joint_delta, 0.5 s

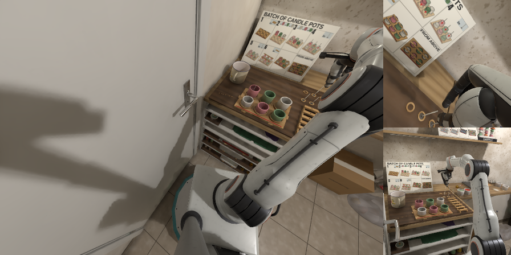R joints 32 31 70 -19 41 -20, 717 -436 113, -2 -27 -96, 92 -38 9, 3, tips 21 49 177, 22 84 178, 9 62 105, -14 57 94, -30 55 85. Torso joints 377. Camera 8 169 578, 50 11 -86, 21 -98 0

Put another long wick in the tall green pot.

R498510522500463523501t500500500i500501500m500500499r500500499l500500500
